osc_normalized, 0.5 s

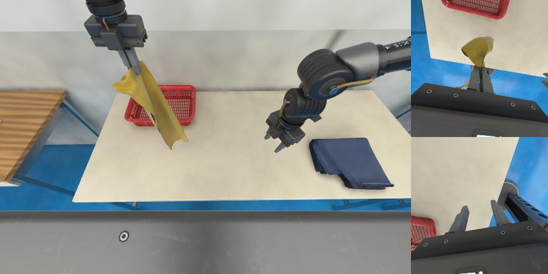R 405 -249 1101, 0 0 -100, -91 -42 0, 50. L 505 196 1332, 0 0 -100, -3 -100 0, 4. Base. Head 0 58. Camera 119 0 1599, 53 0 -85, 0 -100 0

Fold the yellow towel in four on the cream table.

[0.000, 0.000, 0.000, 0.000, 0.000, 0.000, 0.08, 0.188, 0.431, 0.146, 0.009, 0.002, 0.015, 1.00, 0.000, 0.000, 0.000, 0.000, 0.000]
